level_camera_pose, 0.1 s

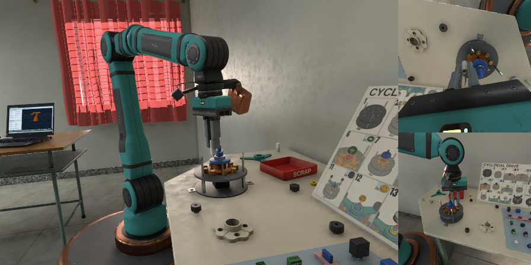R 28 139 643, 1 100 0, -53 1 85, 14. Camera 282, -1 17 99, 100 6 0
R507535411501600500447501585014

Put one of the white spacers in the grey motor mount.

R500535413500600500445500584000
